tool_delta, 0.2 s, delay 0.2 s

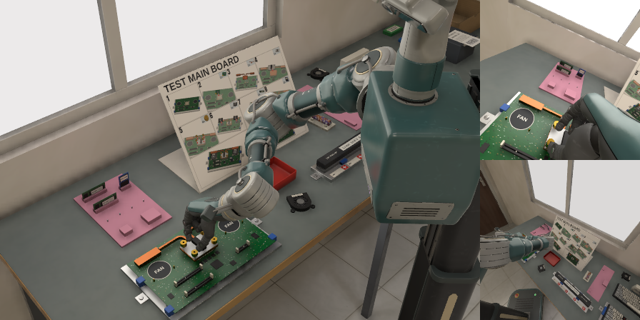R -102 917 857, -26 96 -13, -67 -8 73, 10, tips 15 29 125, 15 64 126, 7 44 74, -10 40 66, -21 39 60. Base. Camera 1802, 0 63 78, 100 0 0

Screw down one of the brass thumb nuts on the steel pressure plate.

R501500498500500500499t500499500i500500500m500500500r500500500l500500500 B499499498
